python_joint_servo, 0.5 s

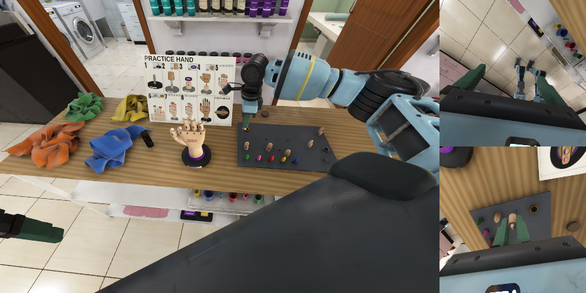R joints 110 50 -86 91 86 -89 -19, 548 -310 908, 0 0 -100, 87 -50 0, 16. L joints 125 66 -78 139 -72 101 -105, 327 263 1032, 0 0 -100, 0 -100 0, 110. Torso joints 412. Base. Head -24 51. Camera 180 -31 1312, 57 -26 -78, -41 -91 0
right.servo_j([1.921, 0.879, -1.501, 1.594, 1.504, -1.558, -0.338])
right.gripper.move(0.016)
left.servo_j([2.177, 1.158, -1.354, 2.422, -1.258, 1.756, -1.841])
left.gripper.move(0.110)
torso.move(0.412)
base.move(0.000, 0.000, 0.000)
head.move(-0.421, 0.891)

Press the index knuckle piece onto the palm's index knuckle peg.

right.servo_j([2.038, 0.665, -1.453, 1.568, 1.580, -1.693, -0.156])
right.gripper.move(0.000)
left.servo_j([2.177, 1.159, -1.354, 2.422, -1.259, 1.755, -1.841])
